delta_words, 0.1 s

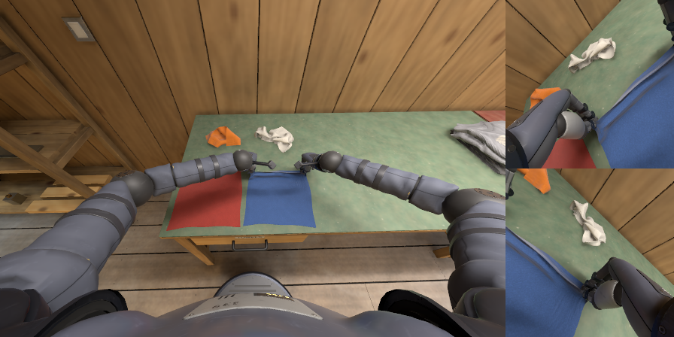R 234 618 469, 0 100 3, -11 -3 99, 0, tips 14 41 124, 22 51 126, 3 48 125, -12 47 122, -27 49 110. L -4 618 472, 0 100 3, -17 3 -98, 0, tips 15 -44 124, 23 -51 126, 6 -50 126, -12 -47 121, -27 -49 109. Base. Head 0 52. Camera 1454, 0 79 62, 100 0 0

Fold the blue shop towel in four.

R left 1 up 19 near 14 tipaway 1t505534482i497479490m502491495r500501500l500500500 L up 20 near 13 tipaway 2t504468483i496521490m499510495l499500500 B500500500
